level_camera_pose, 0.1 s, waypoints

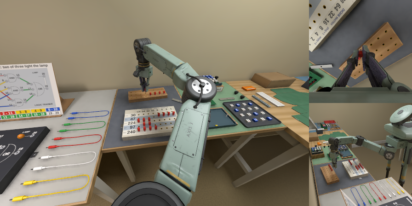R -58 356 574, 0 100 1, -84 0 55, 9. Base. Head -8 40. Camera 462, 0 64 77, 100 0 0
R486589394500600501416500555009 B500500500 E500500

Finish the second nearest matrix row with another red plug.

R489585370500600500416500554000 E500499
